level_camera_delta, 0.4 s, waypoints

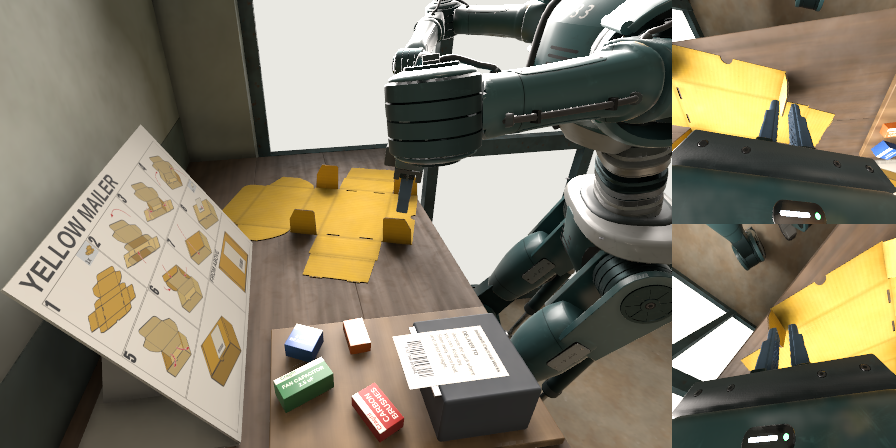R 160 378 868, 5 100 -6, -50 -3 -87, 15. L 117 379 674, -9 100 2, -22 0 -97, 15. Base. Camera 1296, -1 53 85, 100 3 0

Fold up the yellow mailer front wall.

R484501459488574483554 L501506502505500521513 B500500500
